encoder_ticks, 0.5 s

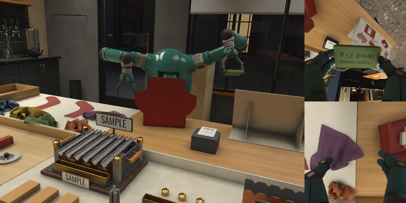R joints 111 70 -77 90 100 -90 -30, 558 -252 149, -1 0 -100, 26 97 -1, 110, tips 0 -64 146, 12 63 147, -12 63 147. L joints 147 90 -101 97 93 -81 -39, 583 367 338, 48 12 -87, -26 97 -1, 99, tips 0 61 146, 12 -55 146, -12 -55 146. Torso joints 402. Base. Camera 2037 7 530, -96 -6 -26, -8 100 4
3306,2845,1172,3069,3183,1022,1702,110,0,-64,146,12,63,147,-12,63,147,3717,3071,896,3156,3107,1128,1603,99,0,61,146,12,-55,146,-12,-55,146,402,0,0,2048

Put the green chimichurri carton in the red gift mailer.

3306,2846,1172,3070,3183,1022,1703,111,0,-65,145,12,63,147,-12,63,147,3671,2993,909,3180,3138,1139,1666,84,0,46,148,12,-43,147,-12,-43,147,402,0,0,2048
